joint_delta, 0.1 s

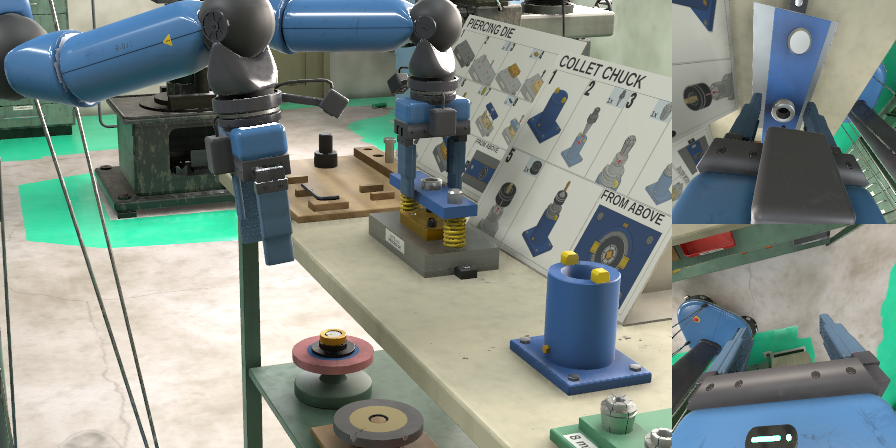R joints 8 19 88 1 -100 132, 574 -283 139, 13 -1 -99, 64 -76 9, 94. L joints -3 28 66 0 -93 -46, 601 189 86, 1 0 -100, -75 -66 0, 61. Torso joints 830. Base. Camera 1061 -1270 489, -37 88 -29, 92 38 0

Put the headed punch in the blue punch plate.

R500499502500499500500 L512481580498446518500 B500500500
